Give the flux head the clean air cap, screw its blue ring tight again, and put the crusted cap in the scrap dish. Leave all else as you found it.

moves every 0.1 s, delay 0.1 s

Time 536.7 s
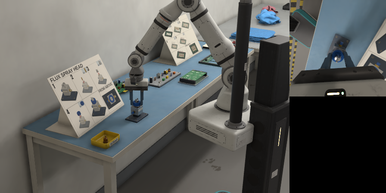C523 R489710734501600500404501527038e547579723

R500498500500560501500
R500498500500561501500
R500498500500561501500
R500498500500558500500
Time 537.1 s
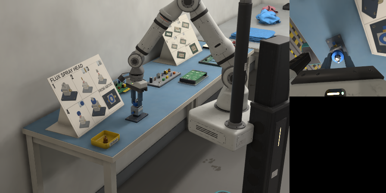C523 R489710734500600500455500589038e547579723

R500498500500539500500
hold
R501499500500504500500
hold
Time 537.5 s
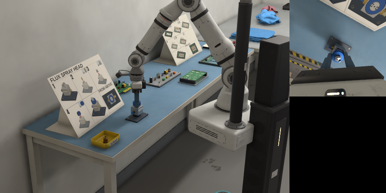C523 R489710734500600500497500600038e547579723

hold
R501499500500501500518
hold
hold
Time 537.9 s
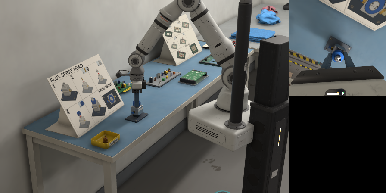C523 R489710734500600500498500600047e547579723

hold
hold
hold
R500493500
R500481500
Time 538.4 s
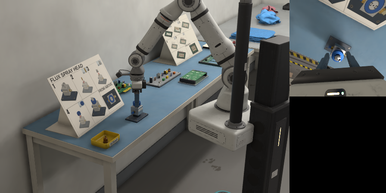C523 R489709734500600500498500600056e548579723

R502473499499498504514
R505474498498495509500
R509480497497492514500
R510484496496491516500
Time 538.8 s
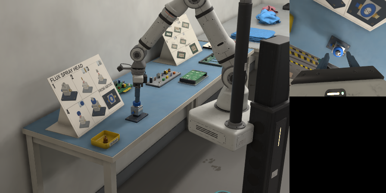C523 R491699734489599497492502600069e559573722

R511486496495491517500
R510488496495491517500
R510489497496492516500
R509490497497492514500
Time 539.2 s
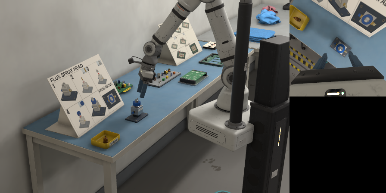C523 R495694732467594489479504598070e571568721

R508491497497493513500
R508491497497493512500
R509490497497493513500
R510489496496492515500
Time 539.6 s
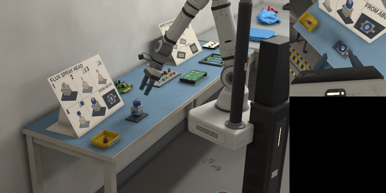C523 R498691731455587483471504595070e578566721

R509489496496492515500
R508489497497492514500
R505492498498494510500
R503496499499497505500
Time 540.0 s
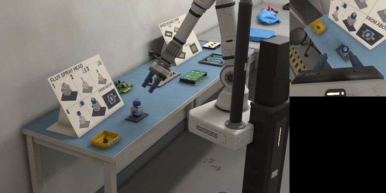C523 R501687729441576474460501592070e583565722

hold
hold
hold
hold
hold
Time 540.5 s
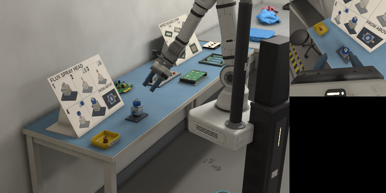C523 R502686729439574472459500591070e583565722

hold
R500501500
hold
hold
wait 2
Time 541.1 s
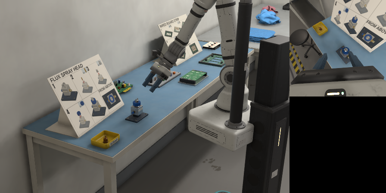C523 R502687729439574472459500591070e583565722

hold
hold
hold
hold
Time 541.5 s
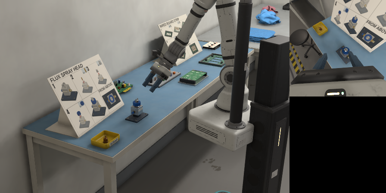C523 R502687729439574472459500591070e583565722

hold
hold
hold
hold
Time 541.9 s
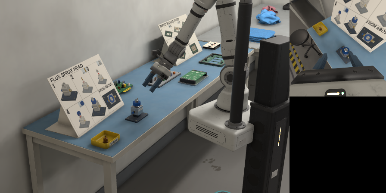C523 R502687729439574472459500591070e583565722

done
